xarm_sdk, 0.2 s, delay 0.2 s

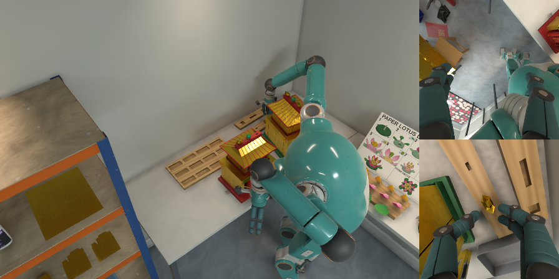R 292 -605 816, 2 -1 -100, 51 -86 2, 31, tips 0 -25 146, 12 24 146, -12 24 147. L 199 349 1200, 0 0 -100, 0 -100 0, 126, tips 0 75 145, 12 -74 147, -12 -74 147. Base. Camera 125 1047 2268, 22 -67 -71, -96 -27 -5
right.set_servo_cartesian([291.5, -605.4, 815.6, 179.0, -0.5, 30.4])
right.set_gripper_position(211)
right.move_thumb(0.0, -24.8, 145.8)
right.move_index(11.5, 23.6, 146.3)
right.move_middle(-11.5, 23.5, 146.9)
left.set_servo_cartesian([199.1, 349.0, 1200.2, -180.0, 0.1, 0.1])
left.set_gripper_position(850)
left.move_thumb(0.0, 75.1, 145.5)
left.move_index(11.5, -74.0, 146.6)
left.move_middle(-11.5, -74.0, 146.5)
base.move(0.0, 0.0, 0.0)

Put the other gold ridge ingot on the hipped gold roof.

right.set_servo_cartesian([291.6, -607.0, 788.3, 178.7, -0.2, 30.4])
right.set_gripper_position(171)
right.move_thumb(0.0, -21.8, 145.3)
right.move_index(11.5, 21.6, 146.8)
right.move_middle(-11.5, 21.0, 146.4)
left.set_servo_cartesian([199.4, 348.7, 1199.8, -180.0, 0.1, 0.1])
base.move(0.1, 0.2, 0.0)
